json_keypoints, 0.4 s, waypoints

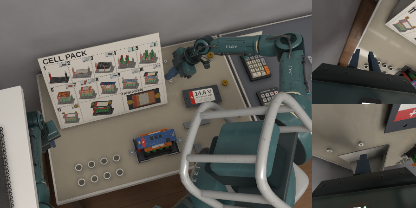R 526 -249 848, 27 55 -79, -90 44 1, 0. L 568 273 917, -1 0 -100, -20 -98 0, 26. Base. Camera 11 309 2144, 32 -31 -90, -67 -74 2
{"right": {"points": [493.2, -315.9, 942.4, 534.5, -253.8, 847.9, 516.6, -244.9, 848.0]}, "left": {"points": [568.5, 273.1, 1037.0, 563.2, 251.0, 917.0, 572.6, 296.0, 917.1]}, "base": [0.0, 0.0, 0.000]}

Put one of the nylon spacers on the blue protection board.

{"right": {"points": [494.8, -314.4, 911.9, 536.1, -252.3, 817.3, 518.2, -243.4, 817.5]}, "left": {"points": [568.6, 273.1, 1037.1, 563.2, 250.9, 917.0, 572.7, 296.0, 917.1]}}
